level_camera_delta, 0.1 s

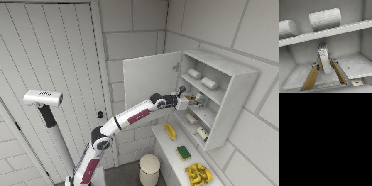R 358 462 672, 94 16 30, 31 0 -95, 25. Camera 1979, 0 53 85, 100 -1 0

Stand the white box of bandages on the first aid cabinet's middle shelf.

R501505500500500500498
